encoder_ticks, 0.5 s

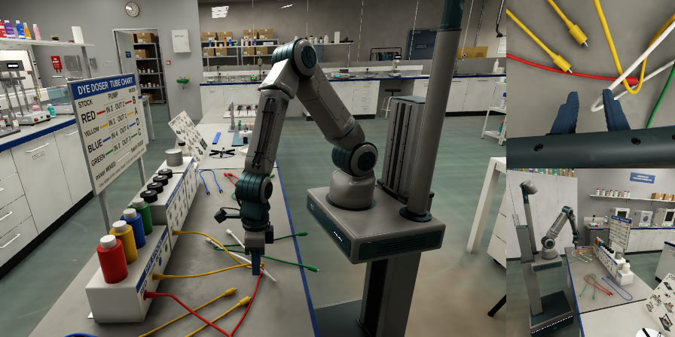R joints -8 33 25 118 -25 33 66, 446 209 86, 0 0 -100, -26 -96 0, 30. Torso joints 553. Base. Camera 581 835 599, -20 -91 -35, -97 22 -3
1955,2425,2331,3396,1765,2426,2797,30,553,0,0,2048

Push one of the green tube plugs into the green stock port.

2018,2433,2438,3449,1683,2449,2480,30,554,0,0,2048
